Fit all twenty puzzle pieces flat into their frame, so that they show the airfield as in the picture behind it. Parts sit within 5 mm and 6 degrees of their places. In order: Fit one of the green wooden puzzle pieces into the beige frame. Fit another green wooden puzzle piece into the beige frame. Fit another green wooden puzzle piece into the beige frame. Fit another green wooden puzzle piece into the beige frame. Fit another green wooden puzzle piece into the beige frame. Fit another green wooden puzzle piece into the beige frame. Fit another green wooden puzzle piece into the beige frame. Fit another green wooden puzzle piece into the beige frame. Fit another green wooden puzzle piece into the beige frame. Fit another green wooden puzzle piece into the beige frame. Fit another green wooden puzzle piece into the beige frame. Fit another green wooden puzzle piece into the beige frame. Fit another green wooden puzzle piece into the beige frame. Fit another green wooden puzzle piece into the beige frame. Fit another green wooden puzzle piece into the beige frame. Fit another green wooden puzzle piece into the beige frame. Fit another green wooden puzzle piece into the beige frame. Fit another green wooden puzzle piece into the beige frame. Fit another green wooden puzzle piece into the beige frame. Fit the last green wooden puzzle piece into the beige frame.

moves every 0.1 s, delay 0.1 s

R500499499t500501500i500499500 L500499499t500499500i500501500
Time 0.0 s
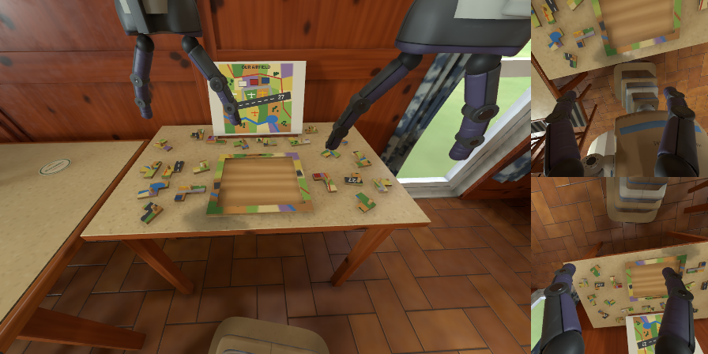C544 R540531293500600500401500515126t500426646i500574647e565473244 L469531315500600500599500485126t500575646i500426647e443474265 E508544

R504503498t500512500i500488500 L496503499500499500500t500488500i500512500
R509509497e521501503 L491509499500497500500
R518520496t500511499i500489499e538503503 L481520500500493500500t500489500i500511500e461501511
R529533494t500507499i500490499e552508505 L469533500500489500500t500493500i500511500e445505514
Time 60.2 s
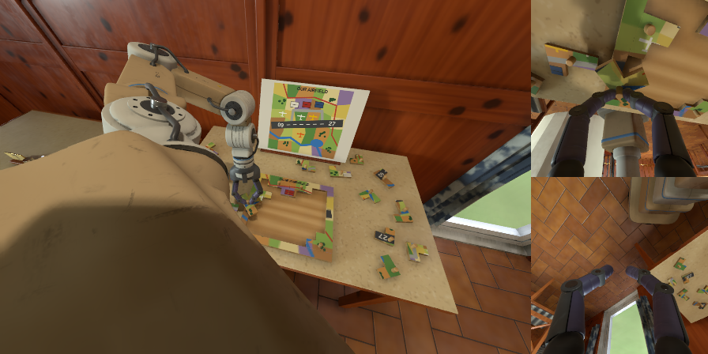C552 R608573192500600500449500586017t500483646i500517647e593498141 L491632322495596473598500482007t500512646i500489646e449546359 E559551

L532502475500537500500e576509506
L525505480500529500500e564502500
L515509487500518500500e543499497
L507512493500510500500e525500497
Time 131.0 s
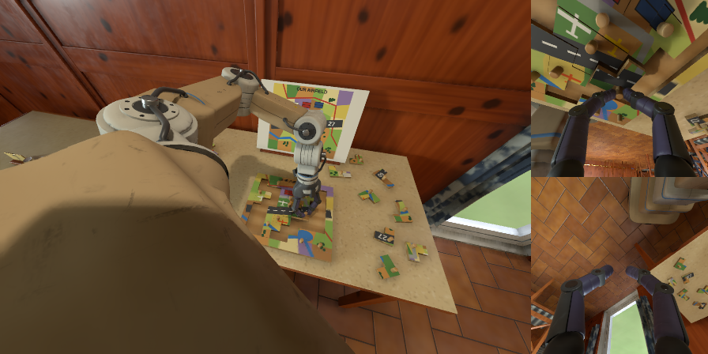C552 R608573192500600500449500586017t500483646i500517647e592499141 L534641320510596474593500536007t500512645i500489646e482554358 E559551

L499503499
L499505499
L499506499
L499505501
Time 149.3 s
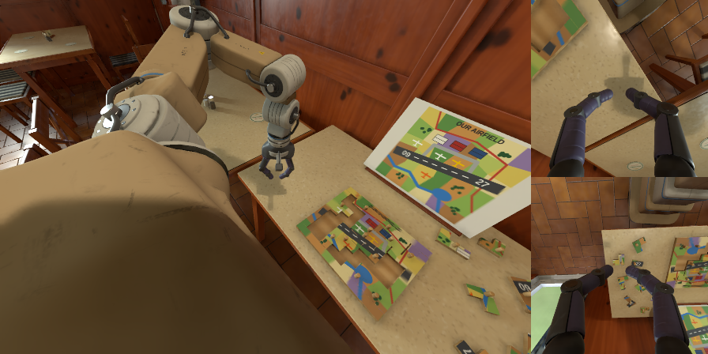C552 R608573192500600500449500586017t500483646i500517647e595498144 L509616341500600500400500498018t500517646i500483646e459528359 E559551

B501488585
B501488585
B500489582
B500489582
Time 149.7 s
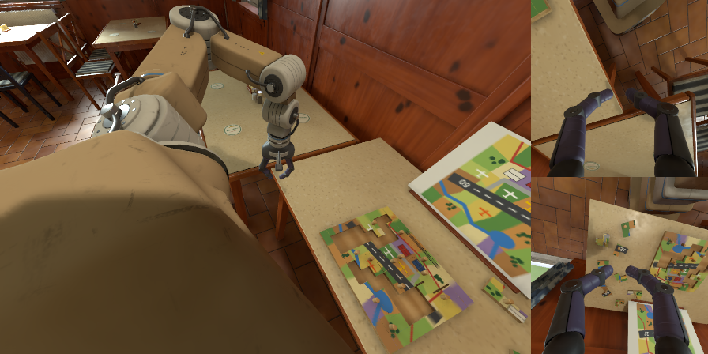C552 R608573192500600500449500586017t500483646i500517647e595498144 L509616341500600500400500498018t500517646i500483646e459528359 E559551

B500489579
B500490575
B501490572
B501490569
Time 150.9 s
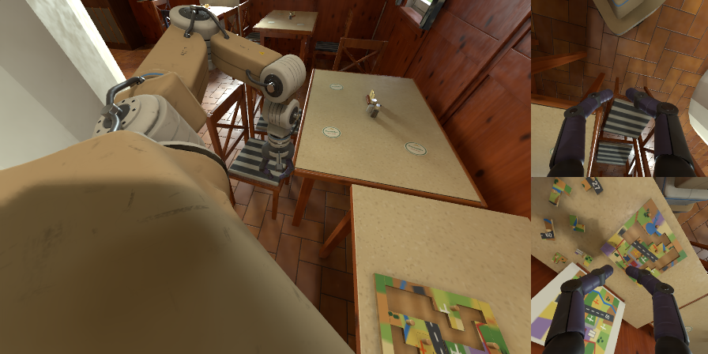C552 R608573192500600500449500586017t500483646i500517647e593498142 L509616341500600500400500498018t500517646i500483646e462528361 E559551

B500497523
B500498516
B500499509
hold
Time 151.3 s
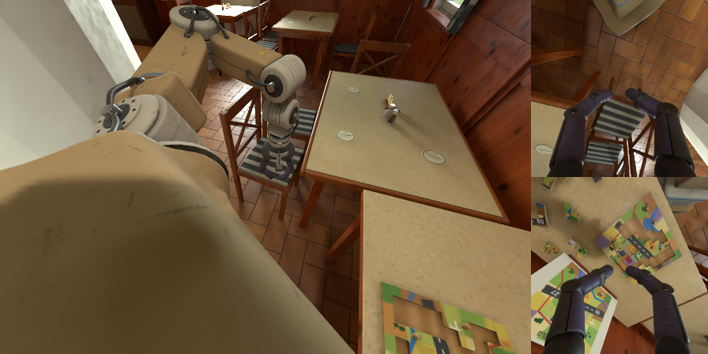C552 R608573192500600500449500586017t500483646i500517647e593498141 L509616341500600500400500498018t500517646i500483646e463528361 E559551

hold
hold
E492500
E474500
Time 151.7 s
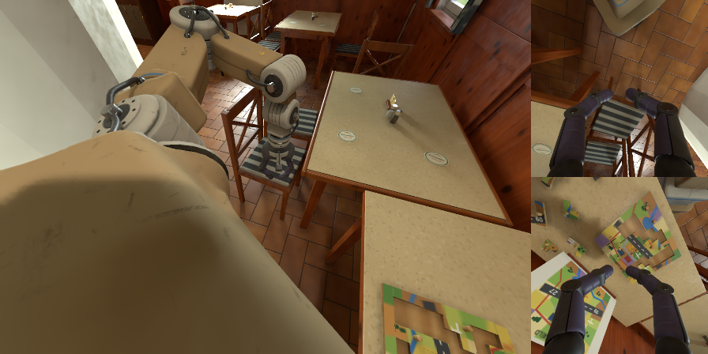C552 R608573193500600500449500586017t500483646i500517647e593498142 L508616341500600500400500498018t500517646i500483646e463528361 E559551

E448501
E419501
E392501
E368501
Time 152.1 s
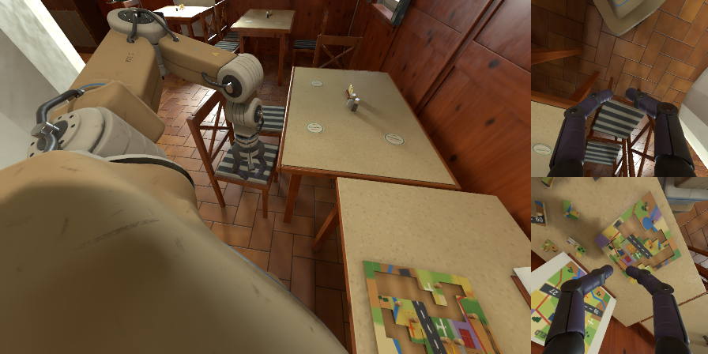C552 R613573234500600500421500562017t500483646i500517647e618498181 L466616336500600500408500462018t500517646i500483646e417528339 E538551

E350501
E337501
E331501
E331501
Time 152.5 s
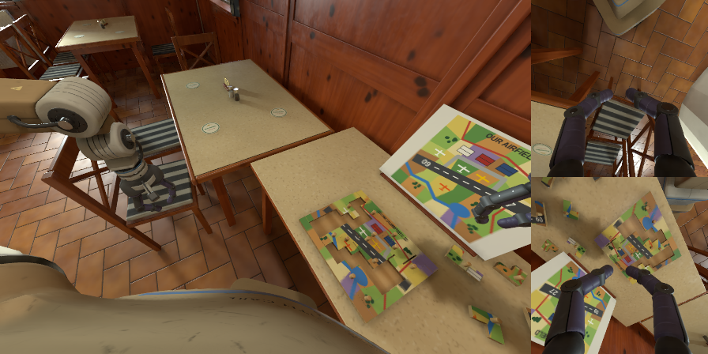C552 R582573306500600500400500496017t500483646i500517647e620498269 L404616289500600500454500411018t500517646i500483646e365528259 E498552

E338501
E351501
E371501
E396500
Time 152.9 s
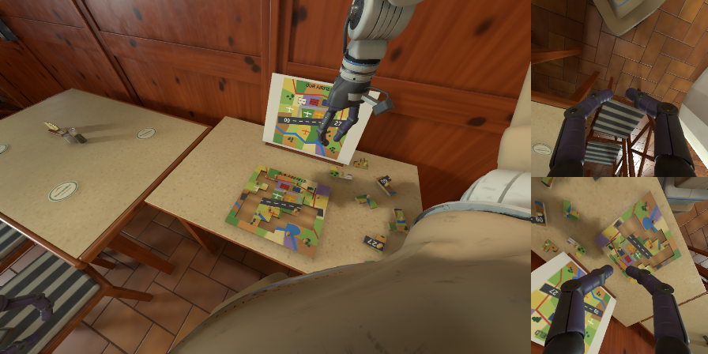C552 R519573340500600500422500437017t500483646i500517647e572498332 L386616220500600500516500401018t500517646i500483646e373528173 E461552

E424500
E455500
hold
hold
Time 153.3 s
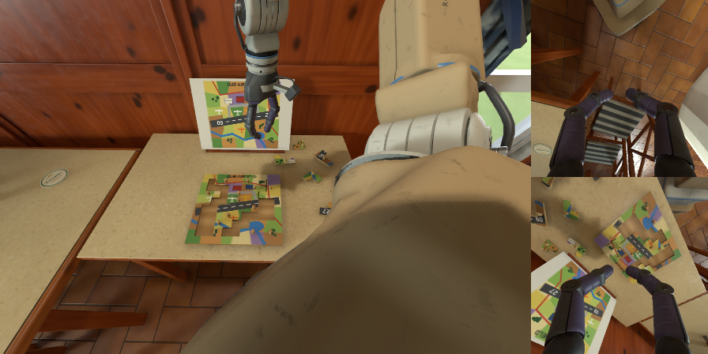C552 R496573342500600500436500423017t500483646i500517647e549498345 L390616198500600500536500407018t500517646i500483646e386528149 E450552

hold
hold
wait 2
R503506503500496500500e500500500
R506515508500492500500e503502501
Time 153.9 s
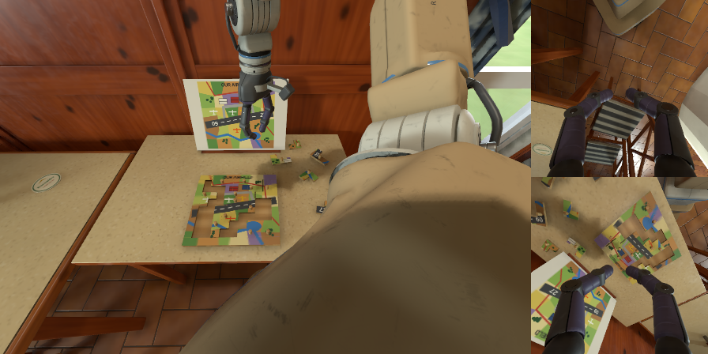C552 R495573342500600500437500422017t500483646i500517647e549498345 L390616197500600500536500407018t500517646i500483646e387528148 E449552

R510527516500485500500e506509505
R513538523500478501500e507518509
R515545527500474501500
R516544528501474501500
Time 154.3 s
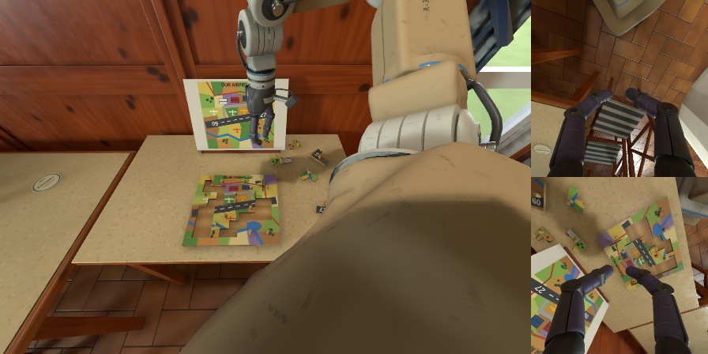C552 R499587350500600499460499408018t500483646i500517647e552505348 L390616197500600500536500407018t500517646i500483646e387528148 E449552

R516542529501473501500
R516541529501472501500e506531510
R516538529502473500500e506531509
R516535528502474500500e505530507
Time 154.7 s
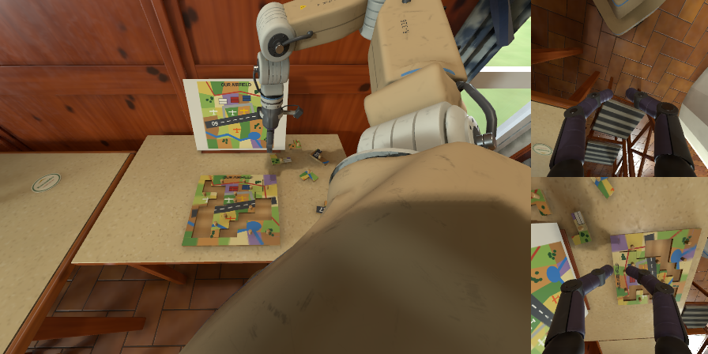C552 R507608364500600499504499400018t500483646i500517647e555518352 L390615197500600500536500407018t500517646i500483646e387528147 E449552

R516533528501473501500e504527505
R516532529501472501500e503524504
R515528529502473501500e500521503
R515525528501474500500e498521504
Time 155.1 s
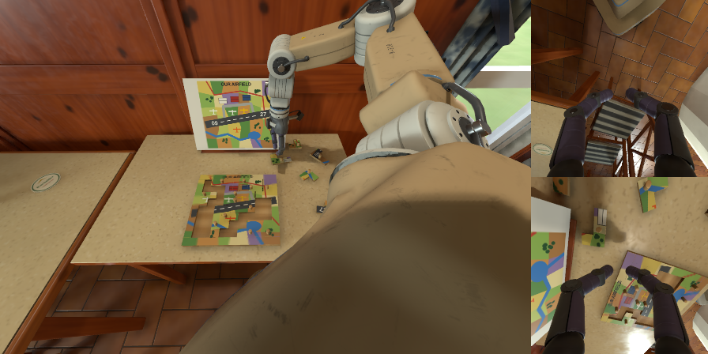C552 R513622377500600499543499410018t500483646i500517647e556528354 L390615197500600500536500407018t500517646i500483646e387527147 E449552

R514523525501476500500e496519504
R513522521501479501500e494516501
R508526515501485501500e491517502
R505528509501491500500
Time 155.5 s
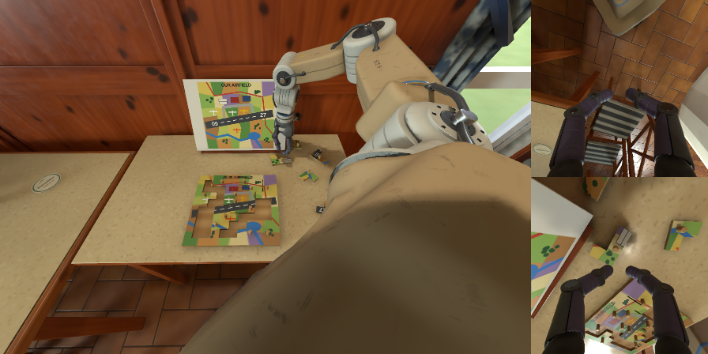C552 R518632385500600499567499426018t500483646i500517647e553536355 L390616197500600500536500407018t500517646i500483646e387528147 E449552

R503518504501496500500
R501505500
hold
hold
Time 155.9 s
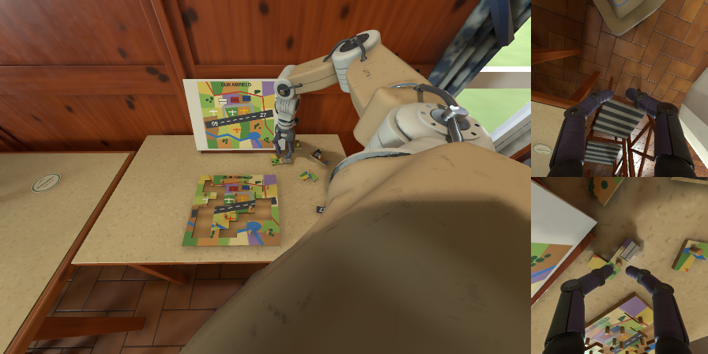C552 R519639387500600499571499430018t500483646i500517647e552539355 L390616197500600500536500407018t500517646i500483646e387528147 E449552

hold
hold
R499499499
hold
hold
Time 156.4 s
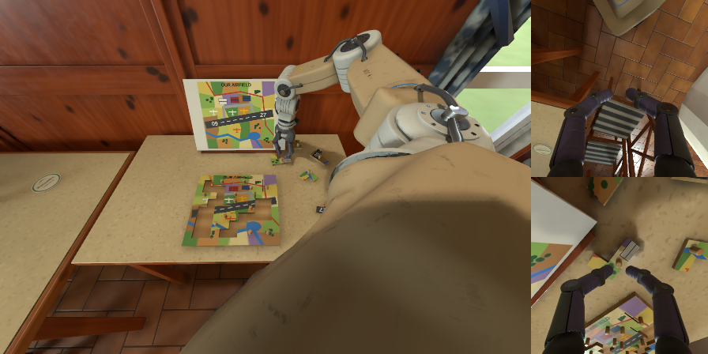C552 R519639387500600500571500430018t500483646i500517647e551539355 L390616197500600500536500407018t500517646i500483646e387528147 E449552

hold
R500504499
R500510499
R500512499
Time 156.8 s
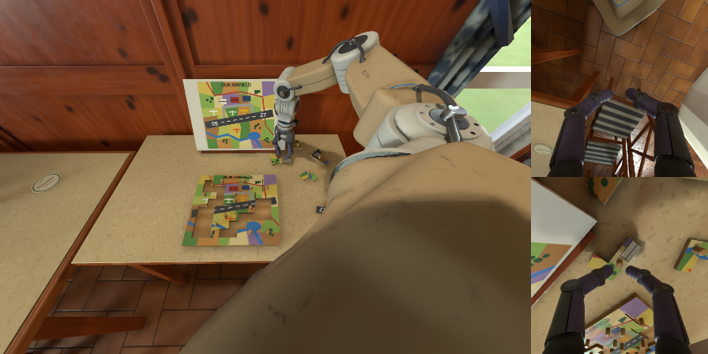C552 R519641387500600499571500430018t500483646i500517647e550540355 L390616197500600500536500407018t500517646i500483646e387528147 E449552

R500511499
R501507499
R501504499
hold
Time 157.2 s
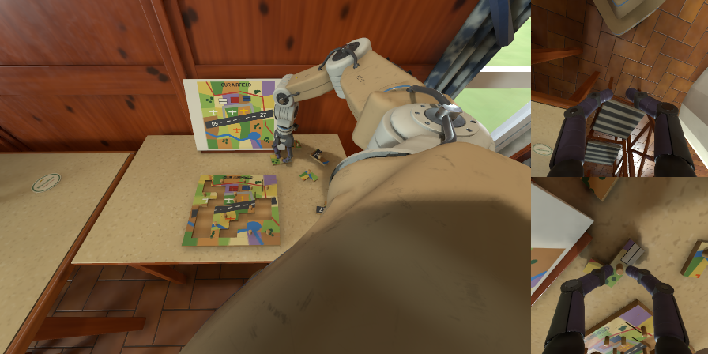C552 R519645387500600499571500430018t500483646i500517647e549542355 L390616197500600500536500407018t500517646i500483646e387528147 E449552

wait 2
Rt500505500i500495500
hold
Rt500505500i500495500
Rt500505500i500495500
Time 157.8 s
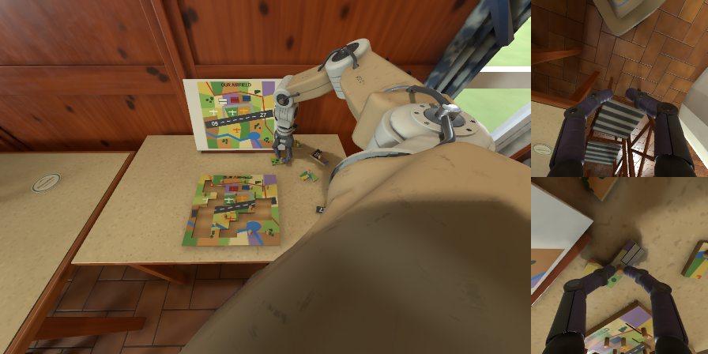C552 R519646387500600500571500430009t500487646i500513647e549542355 L390616197500600500536500407018t500517646i500483646e387528147 E449552

Rt500502499i500496498
Rt500506497i500490495
Rt500509495i500484492
Rt500511495
R500492499
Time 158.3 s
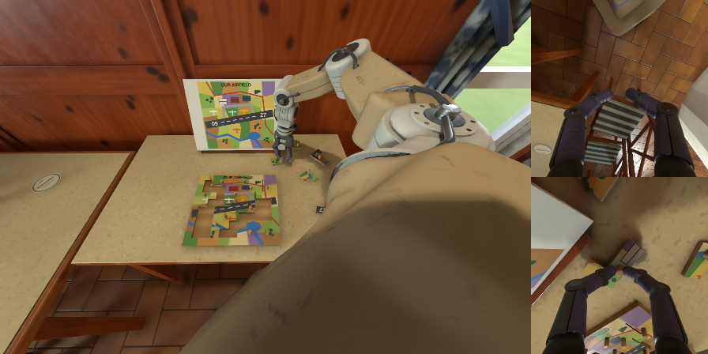C552 R519646387500600500571500430007t500488645i500511646e549542355 L390616197500600500536500407018t500517646i500483646e387528147 E449552

R500480499
R497472497
R491472493501500500500
R479478486501501499500
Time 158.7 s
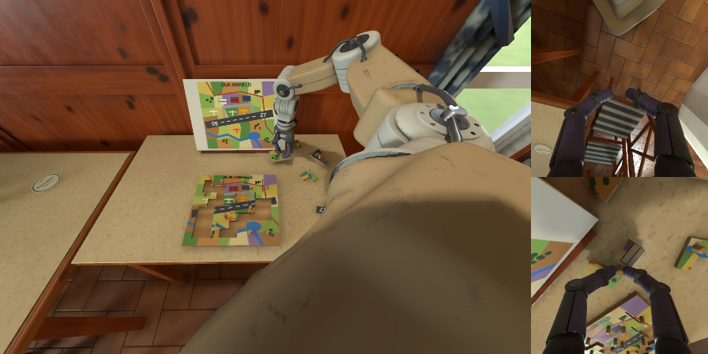C552 R517636386500600501571501430007t500488645i500511646e552537355 L390616197500600500536500407018t500517646i500483646e387528147 E449552

R464486478501503499500
R454491472501504498500
R451495470501503498500
R449497468502503498500
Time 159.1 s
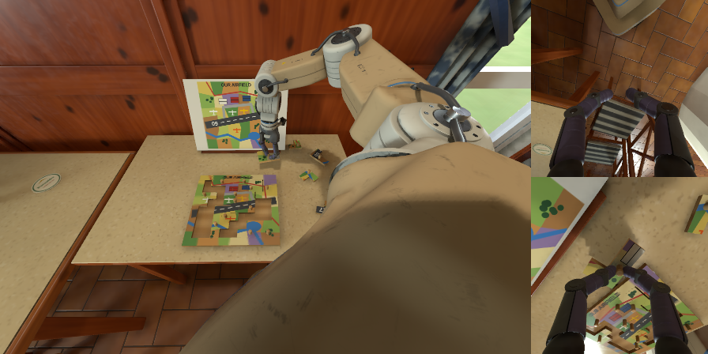C552 R498632376502600503568500426007t500488645i500511646e540536356 L390616197500600500536500407018t500517646i500483646e387528147 E449552

R449497469502504499500
R450498469501504499500e450501490
R451499469501504499500e448501486
R451499470502503499500
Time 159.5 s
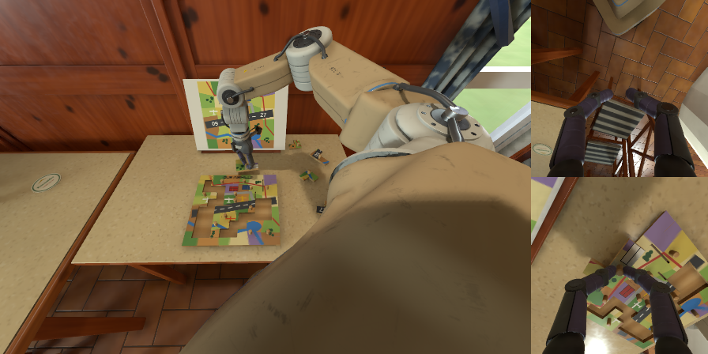C552 R476632363505600505563501423007t500488645i500511646e520537352 L390615197500600500536500407018t500517646i500483646e387528147 E449552

R450499469502503499500
R452500471501504499500
R458501474501503499500
R468503480502502500500
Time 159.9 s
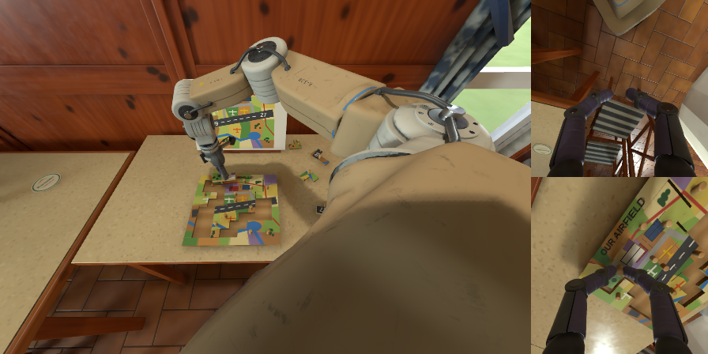C552 R456632351507600506559501419007t500488645i500511646e498539340 L391616197500600500536500407018t500517646i500483646e387528147 E449552

R480506488
R491510494500501500500
R498513498
R501511499
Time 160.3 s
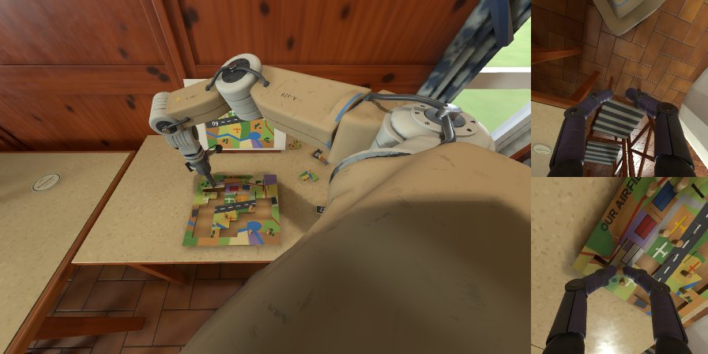C552 R449638347508599507558501418007t500488645i500511646e491543334 L391616197500600500536500407018t500517646i500483646e387528148 E449552

R502505500
hold
hold
R502498500501500500500
hold
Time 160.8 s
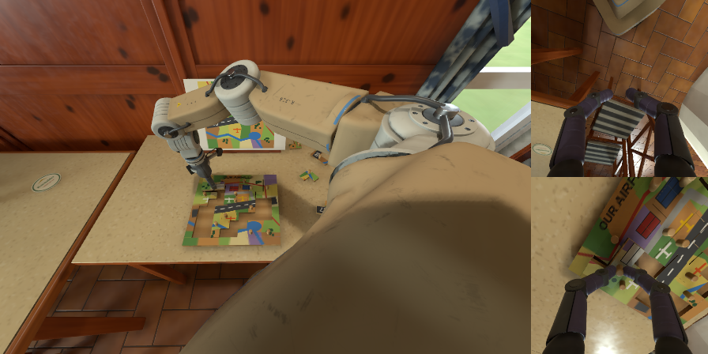C552 R449639347508599507558501419007t500488645i500511646e491544333 L391616197500600500536500407018t500517646i500483646e387528147 E449552

R503499500500500502500
R504500500499500506500
R504500501499501508500
R503499500498501509500
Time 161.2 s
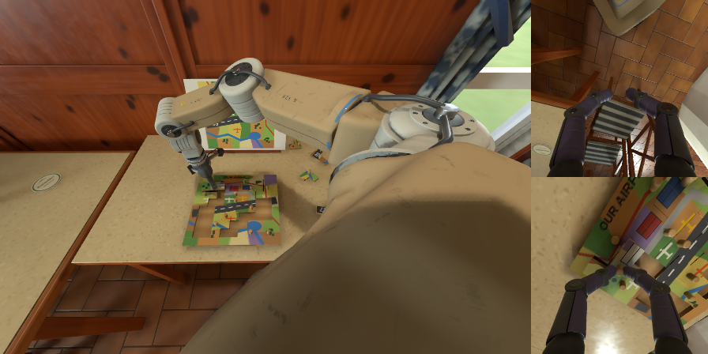C552 R450639348501600507557505418007t500488645i500511646e496544338 L391616197500600500536500407018t500517646i500483646e387528147 E449552

R503499500498501509500
R503500500499501509500
R503500500499501507500
R503500500499501504500
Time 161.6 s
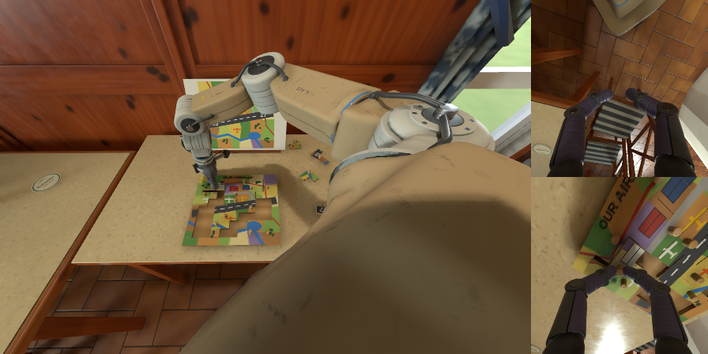C552 R450639348490599506555510417007t500488645i500511646e505545345 L390616197500600500536500407018t500517646i500483646e387528147 E449552

R501501500
R501504500
R502505499
R503503498
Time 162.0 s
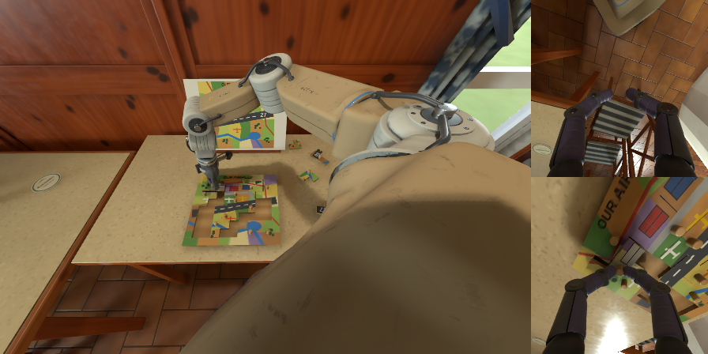C552 R450641348488599505555511417007t500488645i500511646e506546345 L390616197500600500536500407018t500517646i500483646e387528147 E449552

R503500499500500499500
R502499500499500497500
R500501500498500495500
R499502501497500492500
